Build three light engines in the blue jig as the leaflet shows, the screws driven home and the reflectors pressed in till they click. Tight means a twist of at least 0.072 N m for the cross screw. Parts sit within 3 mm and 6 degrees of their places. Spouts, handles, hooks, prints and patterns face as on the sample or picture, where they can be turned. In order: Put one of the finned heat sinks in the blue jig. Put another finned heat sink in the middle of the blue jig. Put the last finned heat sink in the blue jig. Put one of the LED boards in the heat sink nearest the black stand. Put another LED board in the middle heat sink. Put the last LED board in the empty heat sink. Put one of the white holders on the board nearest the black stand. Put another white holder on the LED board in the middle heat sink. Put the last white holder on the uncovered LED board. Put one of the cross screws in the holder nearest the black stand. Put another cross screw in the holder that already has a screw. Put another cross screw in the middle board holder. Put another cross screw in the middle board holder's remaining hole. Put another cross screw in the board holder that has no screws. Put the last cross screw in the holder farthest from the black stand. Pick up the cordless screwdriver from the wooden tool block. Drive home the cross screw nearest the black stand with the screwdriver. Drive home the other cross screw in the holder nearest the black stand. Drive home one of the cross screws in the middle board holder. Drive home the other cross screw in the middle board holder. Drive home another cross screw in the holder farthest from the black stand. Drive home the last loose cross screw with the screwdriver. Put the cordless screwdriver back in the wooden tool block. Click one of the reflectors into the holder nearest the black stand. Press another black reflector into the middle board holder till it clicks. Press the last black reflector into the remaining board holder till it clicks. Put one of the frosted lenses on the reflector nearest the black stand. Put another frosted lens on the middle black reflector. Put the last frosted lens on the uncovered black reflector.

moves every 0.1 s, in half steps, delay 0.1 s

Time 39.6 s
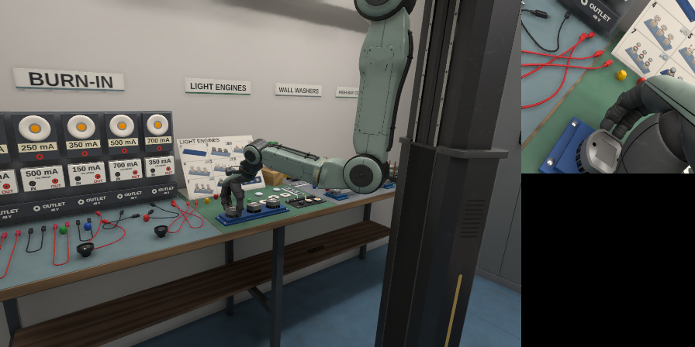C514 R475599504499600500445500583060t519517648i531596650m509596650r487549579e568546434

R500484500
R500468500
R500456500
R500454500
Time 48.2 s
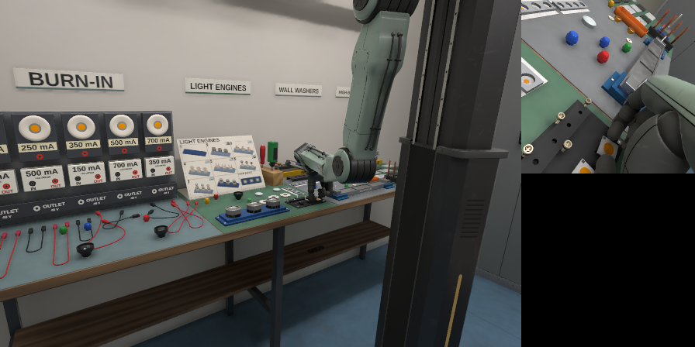C514 R563609557502600502575497566010t522536629i524577631m508552590r487549579e564545449

Rt500504500i500496500
Rt500505500i500495500
Ri500495500
Rt500500499i500498499m500500499
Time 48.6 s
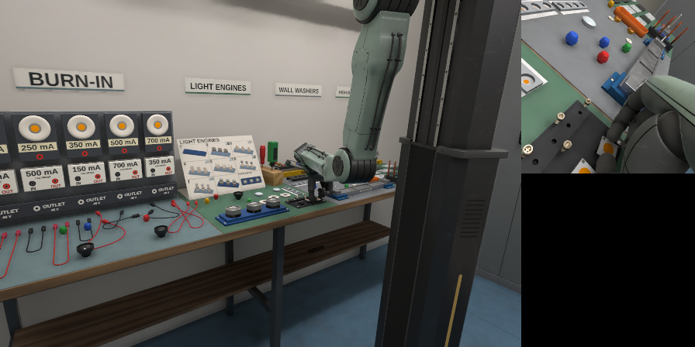C514 R563608557502600502575497566007t522538629i523575631m508552590r487549579e564545449

Rt501502498i501497498m500500496r500500497
Rr500500496
Rt500503499m500500496
Ri500497499m500500496r500500497
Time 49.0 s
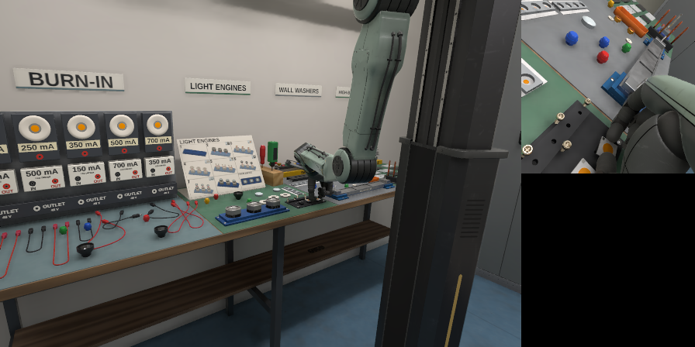C514 R563609557502600502575497566006t522538628i524574631m508553586r487549576e564545449

Rm500500496r500500497
hold
Rm500500497r500501497
R500498500
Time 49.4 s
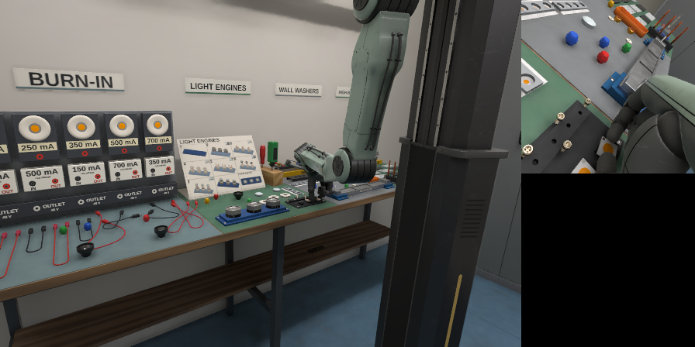C514 R563609557502600502575497566006t522538628i524574631m508553582r487549573e564545449

R500490500
R496476496502502502500m500501499r500501499
R485464491504504504500
R468456480508504505500
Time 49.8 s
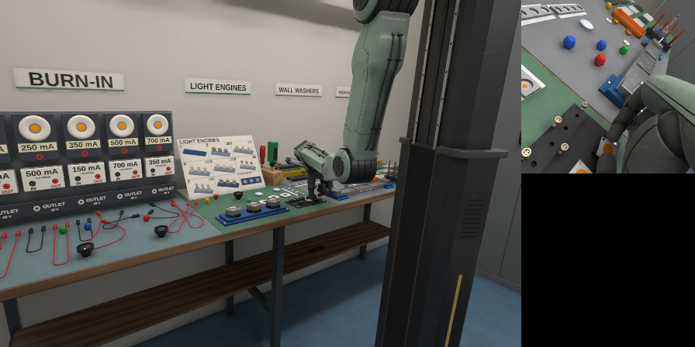C514 R563605556501600503576497565006t522538628i524574631m508553579r487550571e564545448

R447452470513504509500
R433460459513506511500
R424468454513506511500
R420480450513506509500
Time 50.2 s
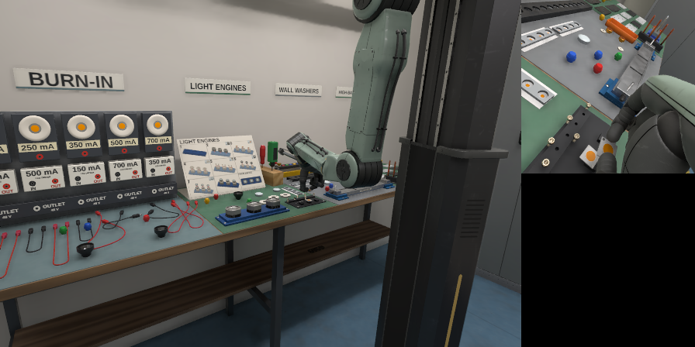C514 R550596549495599512579496562006t522538628i524574631m508554579r487550570e565546442

R416490451513506509500
R414496451515506511500
R416502451515506511500
R418508450513504511500
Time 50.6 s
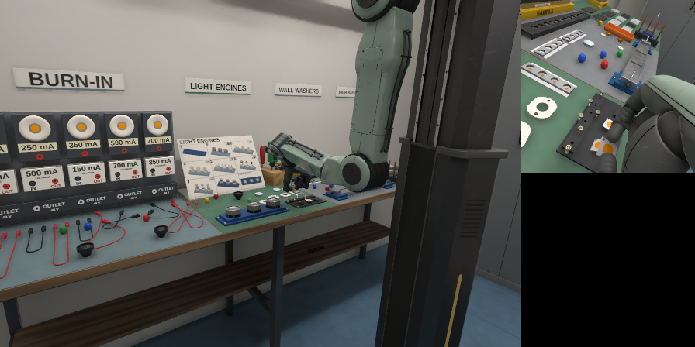C514 R532593539489596524582495557006t522538628i524574631m508554579r487550570e567546436

R420514454513504511500
R431516459511504509500
R447516470507504507500
R468512482504502504500
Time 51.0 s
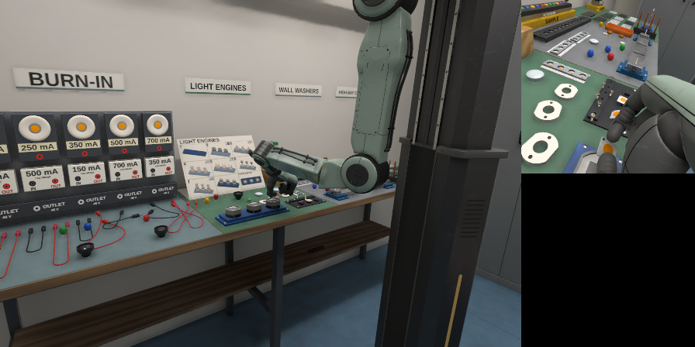C514 R516596530485593534584494554006t522538628i524574631m508554579r487550570e567546435

R487506493
hold
hold
R498510500496506504500
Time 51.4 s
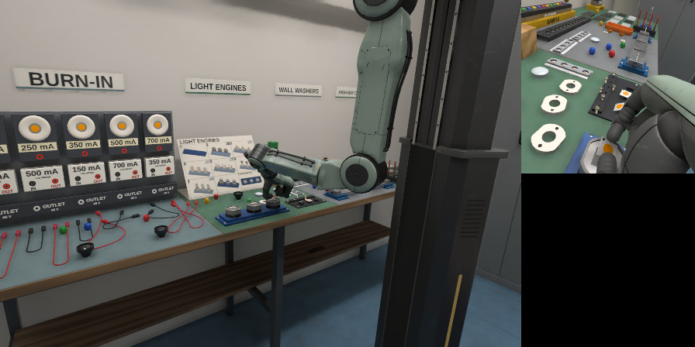C514 R513597529484592535585494553006t522538628i524574631m508554579r487550570e566546435

R496518498493512507500
R496516500494510504500
R498510500
R500504498
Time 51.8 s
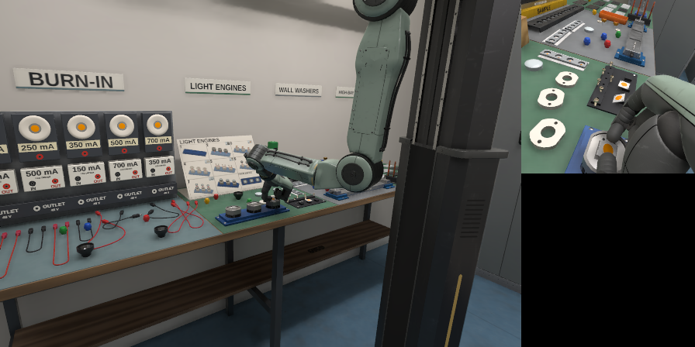C514 R513600528483593533588499548006t522538628i524574631m508554579r487550570e564546437

hold
R500502496
hold
R500502496
